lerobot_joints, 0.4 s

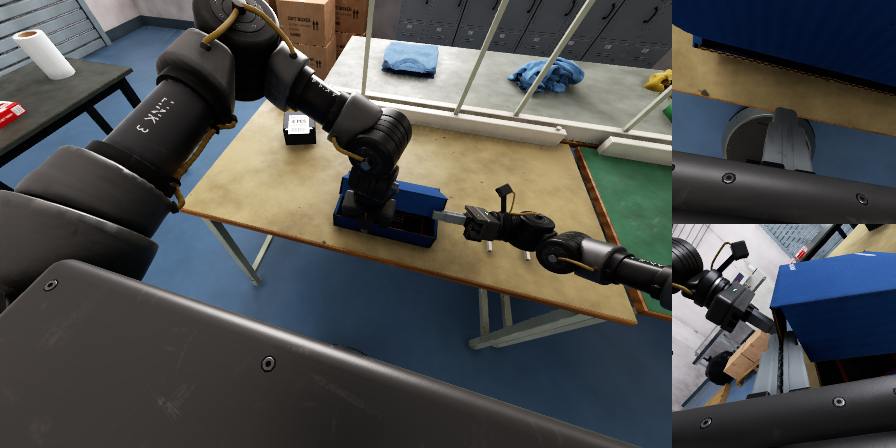R joints 69 43 -111 84 20 50 -77, 531 -118 135, -4 100 -3, 83 2 -55, 2. L joints 101 4 -115 108 -65 -4 14, 468 47 97, 14 0 -99, 2 -100 0, 0. Torso joints 718. Base. Head 17 56. Camera 118 21 622, 54 16 -83, 29 -96 0
{"right_j1.pos": 68.9, "right_j2.pos": 42.8, "right_j3.pos": -111.3, "right_j4.pos": 84.2, "right_j5.pos": 20.2, "right_j6.pos": 49.8, "right_j7.pos": -76.9, "right_grip.pos": 2, "left_j1.pos": 100.9, "left_j2.pos": 3.6, "left_j3.pos": -115.1, "left_j4.pos": 107.9, "left_j5.pos": -65.4, "left_j6.pos": -4.4, "left_j7.pos": 13.6, "left_grip.pos": 0, "t1.pos": 718.4, "forward.pos": 0.0, "left.pos": 0.0, "turn_left.pos": 0.0, "pan.pos": 16.7, "tilt.pos": 56.0}

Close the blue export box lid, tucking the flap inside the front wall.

{"right_j1.pos": 67.5, "right_j2.pos": 41.2, "right_j3.pos": -114.1, "right_j4.pos": 82.0, "right_j5.pos": 24.1, "right_j6.pos": 49.6, "right_j7.pos": -89.6, "right_grip.pos": 0, "left_j1.pos": 100.6, "left_j2.pos": 3.7, "left_j3.pos": -115.3, "left_j4.pos": 107.0, "left_j5.pos": -65.2, "left_j6.pos": -4.5, "left_j7.pos": 12.7, "left_grip.pos": 0, "t1.pos": 718.4, "forward.pos": 0.1, "left.pos": 0.0, "turn_left.pos": 0.0, "pan.pos": 16.6, "tilt.pos": 56.0}
